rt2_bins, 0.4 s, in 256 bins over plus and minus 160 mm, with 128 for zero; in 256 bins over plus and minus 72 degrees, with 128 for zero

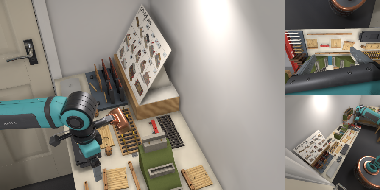R 538 -354 322, 0 0 -100, 0 100 0, 110. Base. Camera 353 -1095 1243, 34 67 -66, 87 -48 -4

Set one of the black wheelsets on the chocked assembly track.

0 134 156 114 128 128 138 88 128 128 128
